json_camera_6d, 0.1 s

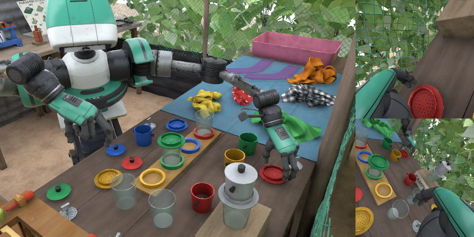R -226 53 759, 1 86 51, 100 4 -9, 81, tips 15 -1 125, 24 95 126, 6 96 126, -10 40 66, -21 39 59. L 311 157 942, 1 87 50, -44 -44 78, 80, tips 15 1 125, 24 -94 125, 6 -95 125, -10 -40 66, -22 -39 59. Base. Camera 649, -1 -86 -51
{"right": {"position": [-0.226, 0.053, 0.759], "rotation": [0.093, -0.509, 0.856, 0.996, 0.037, -0.087], "gripper": 0.081, "thumb": [0.015, -0.001, 0.125], "index": [0.024, 0.095, 0.126], "middle": [0.006, 0.096, 0.126], "ring": [-0.010, 0.040, 0.066], "little": [-0.021, 0.039, 0.059]}, "left": {"position": [0.311, 0.157, 0.942], "rotation": [-0.897, 0.232, -0.376, -0.442, -0.444, 0.780], "gripper": 0.080, "thumb": [0.015, 0.001, 0.125], "index": [0.024, -0.094, 0.125], "middle": [0.006, -0.095, 0.125], "ring": [-0.010, -0.040, 0.066], "little": [-0.022, -0.039, 0.059]}, "base": [0.000, 0.000, 0.000]}

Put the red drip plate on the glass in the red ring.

{"right": {"position": [-0.227, 0.052, 0.758], "rotation": [0.093, -0.508, 0.856, 0.996, 0.036, -0.087], "gripper": 0.082, "thumb": [0.015, -0.002, 0.125], "index": [0.024, 0.095, 0.125], "middle": [0.006, 0.096, 0.126], "ring": [-0.010, 0.040, 0.065], "little": [-0.021, 0.039, 0.059]}, "left": {"position": [0.312, 0.168, 0.948], "rotation": [-0.897, 0.231, -0.376, -0.441, -0.441, 0.782], "gripper": 0.072, "thumb": [0.015, -0.004, 0.125], "index": [0.024, -0.087, 0.125], "middle": [0.006, -0.088, 0.125], "ring": [-0.010, -0.041, 0.066], "little": [-0.021, -0.039, 0.059]}, "base": [0.000, 0.000, 0.000]}
